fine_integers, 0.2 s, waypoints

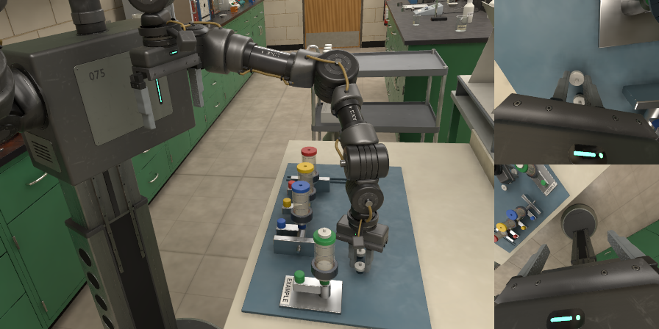R 315 -33 494, 0 0 -100, 0 -100 0, 110. L 562 253 33, 0 0 -100, -100 -9 0, 26. Camera 873 -485 738, -58 67 -46, 78 62 -9
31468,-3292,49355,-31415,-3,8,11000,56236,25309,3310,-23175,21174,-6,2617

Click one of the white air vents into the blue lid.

31470,-3279,49355,-31416,-22,7,11000,56172,25256,4890,-23177,21164,-11,1556
